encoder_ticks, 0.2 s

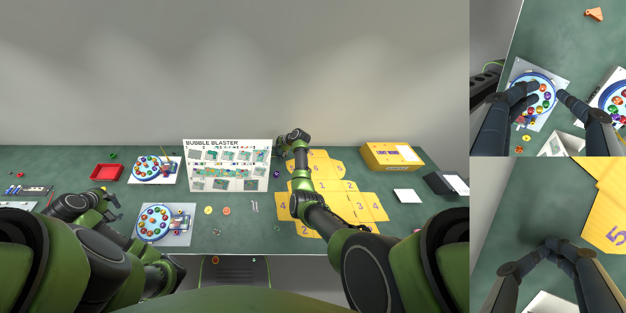R joints 10 28 67 32 -70 128, 681 -273 768, -1 2 -100, -79 -61 0, 0, tips 0 -6 145, 12 5 146, -12 4 146. L joints 58 -6 138 24 -98 153, 296 482 914, 0 0 -100, 94 34 0, 25, tips 0 22 146, 12 -21 147, -12 -21 147. Torso joints 569. Base. Head 0 54. Camera 106 0 1565, 58 0 -81, 0 -100 0
2166,2370,2809,2407,1256,3506,0,0,-6,145,12,5,146,-12,4,146,2709,1982,3621,2318,933,3785,25,0,22,146,12,-21,147,-12,-21,147,569,0,0,2048,2048,2667

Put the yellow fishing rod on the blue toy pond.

2190,2365,2816,2416,1240,3485,0,0,-3,144,12,4,145,-12,2,145,2708,1982,3621,2318,933,3785,25,0,21,146,12,-21,147,-12,-20,147,569,0,0,2048,2048,2667
